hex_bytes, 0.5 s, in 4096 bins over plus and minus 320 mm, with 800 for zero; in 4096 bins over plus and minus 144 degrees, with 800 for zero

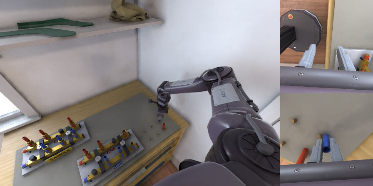R 150 708 516, 0 100 0, 27 0 96, 14. L -306 580 10, 0 100 0, -54 0 84, 46. Base. Camera 763, 0 67 74, 100 0 0

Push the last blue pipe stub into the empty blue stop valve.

8057FF727800800800FFD80080080080080080095F800800800
